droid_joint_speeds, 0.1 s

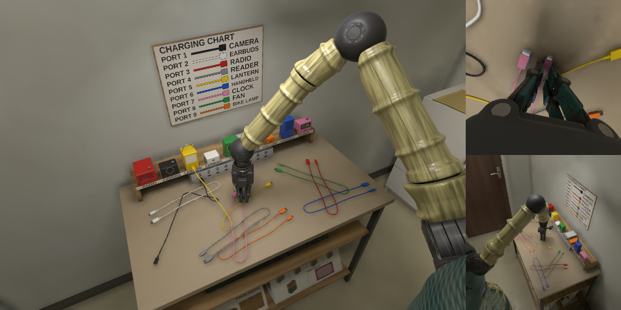R joints 149 36 -10 112 -42 -36 89, 617 -507 20, -1 3 -100, -99 -13 0, 11. Torso joints 478. Base. Camera 477 211 852, 18 -74 -64, -98 -19 -5

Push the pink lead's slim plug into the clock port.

[0.17, 0.00, -0.01, 0.03, 0.01, -0.13, 0.00, 0.95, 0.001, 0.000, 0.000, 0.00]
